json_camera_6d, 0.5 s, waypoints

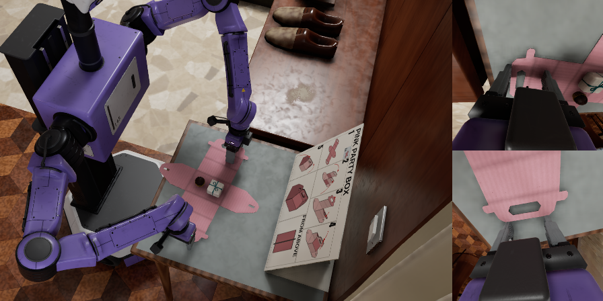R -141 266 1344, -5 51 86, 91 38 -18, 65. L 28 4 1513, -8 58 81, -41 72 -56, 65. Base. Camera 2052, 5 -52 -85
{"right": {"position": [-0.141, 0.266, 1.344], "rotation": [0.414, -0.774, 0.479, 0.909, 0.377, -0.175], "gripper": 0.065}, "left": {"position": [0.028, 0.004, 1.513], "rotation": [0.908, 0.380, -0.179, -0.411, 0.720, -0.559], "gripper": 0.065}, "base": [0.000, 0.000, 0.000]}

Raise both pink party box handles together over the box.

{"right": {"position": [-0.139, 0.255, 1.334], "rotation": [0.392, -0.918, 0.061, 0.909, 0.377, -0.177], "gripper": 0.066}, "left": {"position": [0.031, -0.015, 1.484], "rotation": [0.907, 0.379, -0.181, -0.344, 0.423, -0.838], "gripper": 0.064}, "base": [0.000, 0.000, 0.000]}
